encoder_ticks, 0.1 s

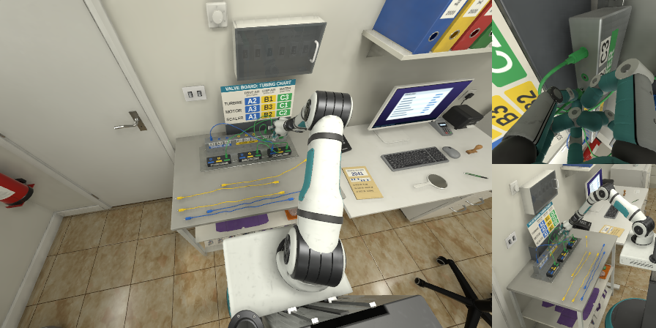R joints 21 55 86 -91 -29 -44, 793 -156 974, 69 24 -68, -49 85 -19, 14, tips 0 -2 144, 26 -8 108, 16 21 108, -5 16 147, 20 7 93. Torso joints 795. Base. Camera 15 171 1732, 58 -12 -81, -20 -98 0
2290,2671,3021,1014,1723,1545,14,0,-2,144,26,-8,108,16,21,108,-5,16,147,20,7,93,795,0,0,2048

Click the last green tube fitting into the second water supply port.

2296,2681,3014,1037,1715,1534,0,0,12,132,26,-8,109,16,22,108,0,0,138,20,7,94,795,0,0,2048
